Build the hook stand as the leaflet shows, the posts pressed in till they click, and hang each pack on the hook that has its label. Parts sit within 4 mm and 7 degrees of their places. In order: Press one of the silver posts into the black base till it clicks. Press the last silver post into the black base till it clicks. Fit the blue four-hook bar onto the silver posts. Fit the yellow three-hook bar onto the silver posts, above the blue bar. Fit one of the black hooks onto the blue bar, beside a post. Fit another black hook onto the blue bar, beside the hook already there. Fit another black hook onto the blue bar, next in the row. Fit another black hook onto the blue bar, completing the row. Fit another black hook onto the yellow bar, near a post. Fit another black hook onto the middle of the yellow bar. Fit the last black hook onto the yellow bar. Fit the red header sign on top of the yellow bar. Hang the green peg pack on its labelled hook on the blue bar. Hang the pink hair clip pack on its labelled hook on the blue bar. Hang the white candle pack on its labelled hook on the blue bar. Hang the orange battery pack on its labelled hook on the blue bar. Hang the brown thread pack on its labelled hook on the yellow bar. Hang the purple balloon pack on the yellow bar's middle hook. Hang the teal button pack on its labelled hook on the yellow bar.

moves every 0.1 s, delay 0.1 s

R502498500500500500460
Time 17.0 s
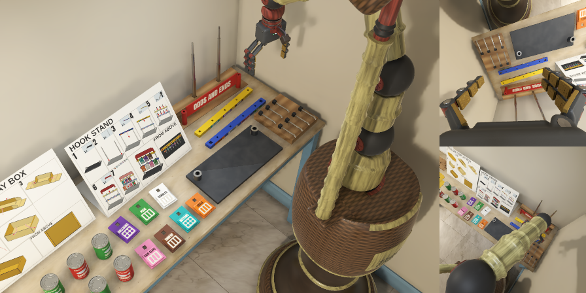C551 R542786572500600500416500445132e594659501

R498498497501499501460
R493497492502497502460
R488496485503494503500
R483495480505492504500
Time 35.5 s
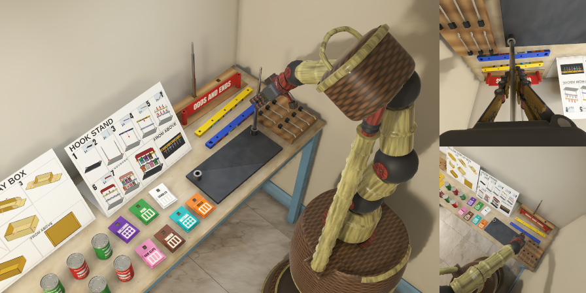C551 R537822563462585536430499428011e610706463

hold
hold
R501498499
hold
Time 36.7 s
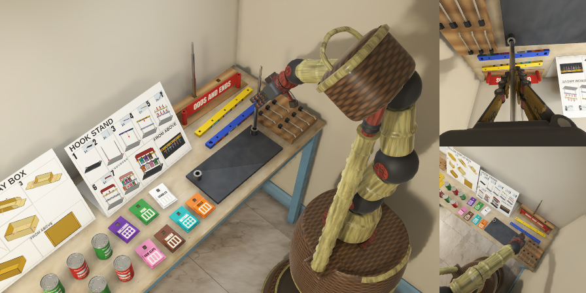C551 R537821563462585536430499428011e610706463

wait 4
R501500500501500500500
R501501500
R501502500
R502502500
R502502500
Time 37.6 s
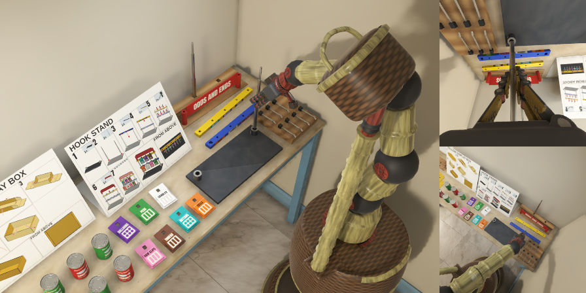C551 R537823563462585537430500428011e610706464

R502501499
R501501499
R501502500
R501503500
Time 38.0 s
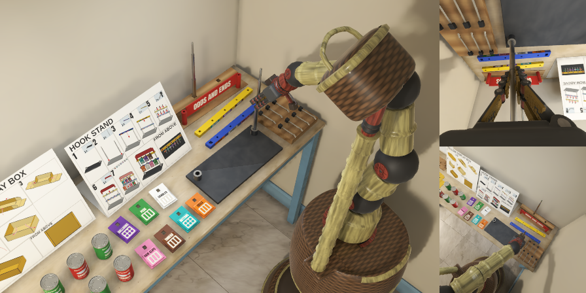C551 R537824563462585537430500428011e609706464

R502503500
R502503499
R501504499
R501504499
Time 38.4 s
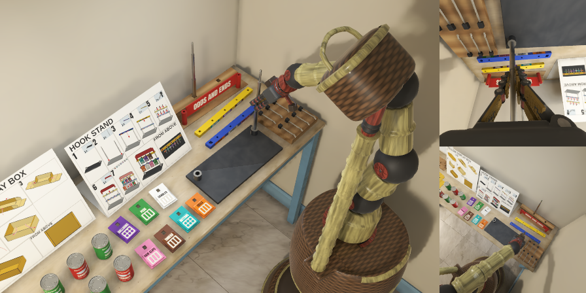C551 R537826563462585537430500428011e609707465

R501504500
R502504500
R502504500
R501504499
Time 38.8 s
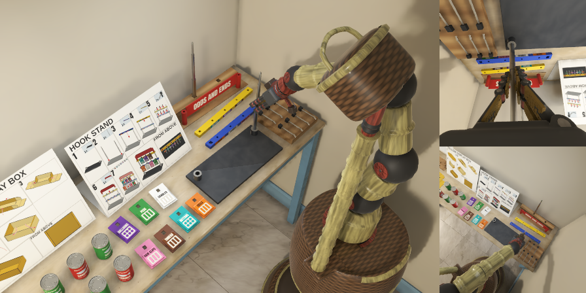C551 R537829563462585537430500428011e608707466

R501502499
hold
hold
hold
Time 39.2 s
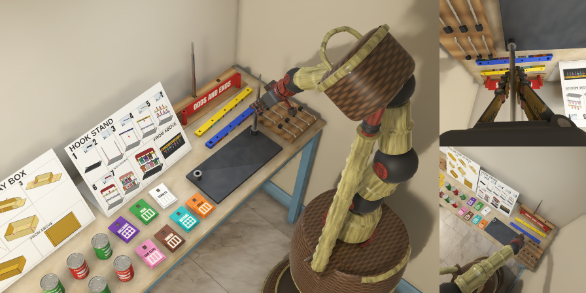C551 R537830563462585537430500428011e608708467

R501502500
R501505500
R501506500
R502507499
R502510499
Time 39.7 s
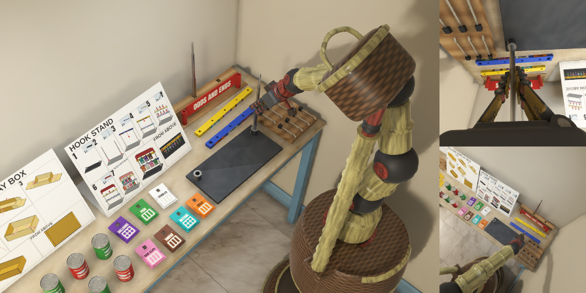C551 R537831563462584537430500428010e607708468

R501512499
hold
hold
hold
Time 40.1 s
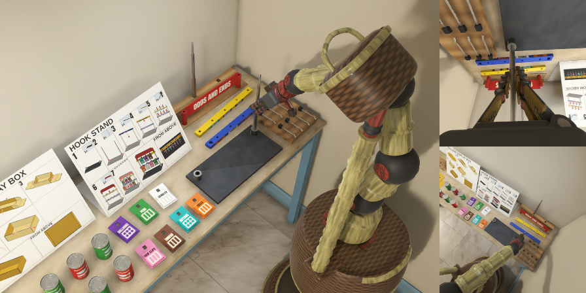C551 R537831563461584538430500428010e607708468

R502508499
R502504499
R502501499
R502498499
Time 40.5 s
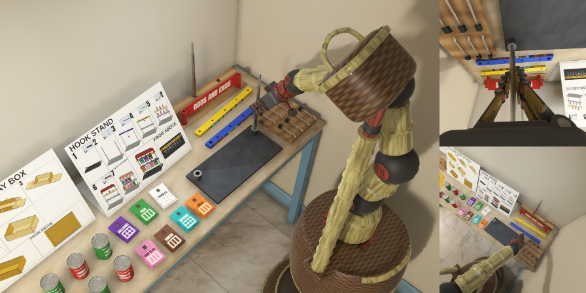C551 R537831563461584538430500428011e607708467

R502496499
R502494499
hold
hold
